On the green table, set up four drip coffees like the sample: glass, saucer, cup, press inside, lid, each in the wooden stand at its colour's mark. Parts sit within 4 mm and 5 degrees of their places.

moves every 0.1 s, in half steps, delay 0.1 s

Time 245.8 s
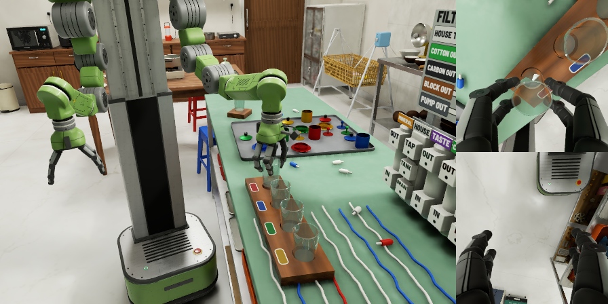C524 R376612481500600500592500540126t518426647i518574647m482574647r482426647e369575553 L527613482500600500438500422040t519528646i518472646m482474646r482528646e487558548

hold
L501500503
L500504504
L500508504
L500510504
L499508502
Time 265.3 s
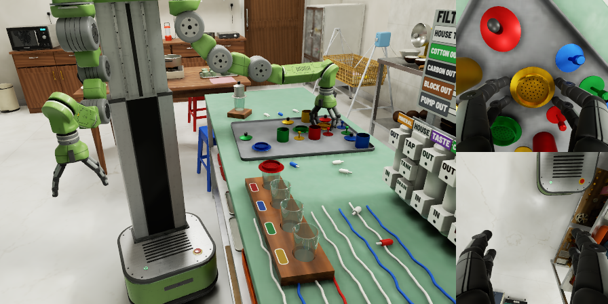C524 R376623481500600500592500540126t518426647i518574647m482574647r482426647e369586553 L605632619504600504571500430072t519545646i518456646m482456646r482544647e526562604

Lt500496500i500506500m500506500r500495500
L497498501t500496500i500508499m500508499r500492499
hold
Lt500494499i500509499m500510499r500490499
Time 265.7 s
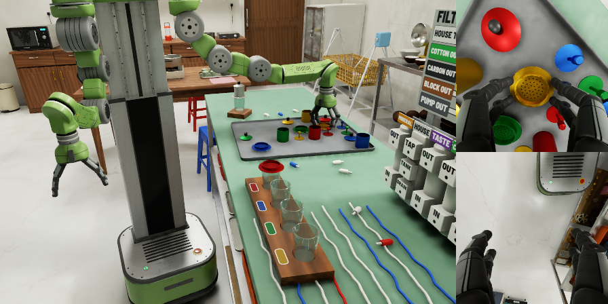C524 R376623481500600500592500540126t518426647i518574647m482574647r482426647e369586553 L605632619504600504571500430059t519538646i518462646m482461646r482539647e526562604

Lt500493499i500510499m500509499r500490499
Lt500493499i500511499m500510499r500489499
Lt500493499i500512498m500510499r500488498
L497496501t500492499i500514498m500511499r500487498
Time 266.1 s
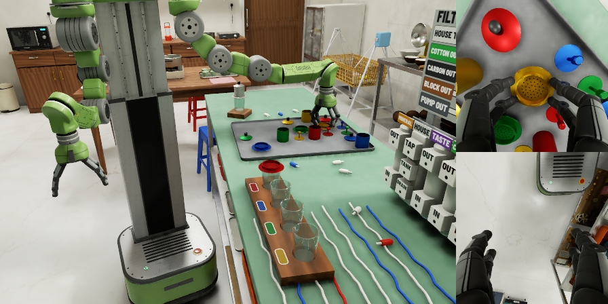C524 R376623481500600500592500540126t518426647i518574647m482574647r482426647e369586553 L605631619504600504571500430055t519535646i518464646m482466646r482536646e527561604

L497484501t500491499i500515497m500513498r500486498
L495462496t500490498i500516496m500514497r500484497
L490438487501502498500t500489498i500518496m500516497r500483497
L482428466500506500500t500488498i500519496m500517497r500481496
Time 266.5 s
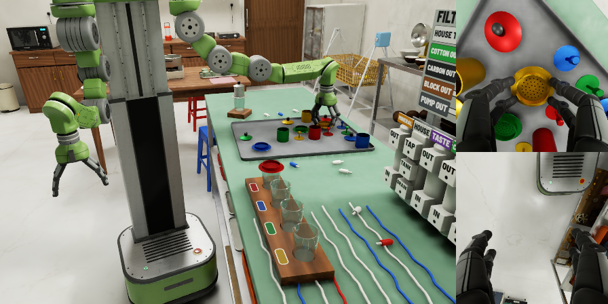C524 R377623481500600500592500540126t518426647i518574647m482574647r482426647e369586553 L605628618504600504571500430055t519535646i518464647m482466646r482536646e526561604

L470430442500512500500t499487497i500521495m500518496r500480495
L461442423499516502500
L456454412499518502500
L455466405499518502500
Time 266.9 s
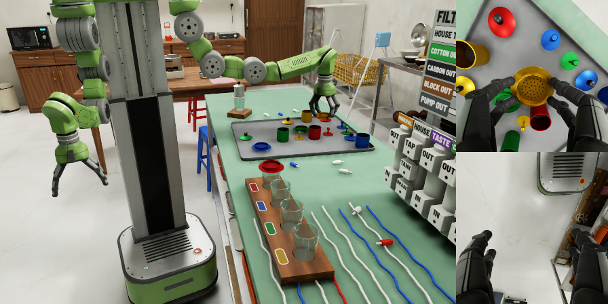C524 R376623481500600500592500540126t518426647i518574647m482574647r482426647e369586553 L599615608505600504566499425054t519535646i518464647m482466646r482535646e520562599

L452476402499520502500
L450484401499522502500
L451486399499522502500
L453488400499524502500
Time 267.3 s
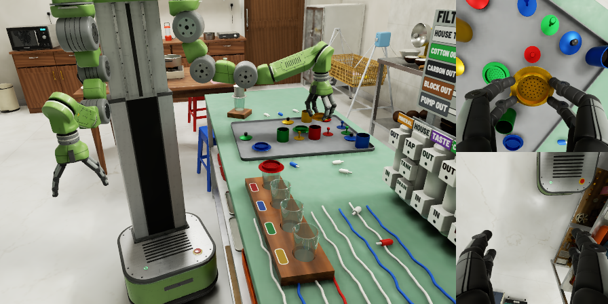C524 R376623481500600500592500540126t518426647i518574647m482574647r482426647e369586553 L590609588506600503554499416054t519535646i518465647m482466646r482535646e511565590

L451488399499524502500
L450488401499524502500
L450488401499526502500
L452488402499526502500
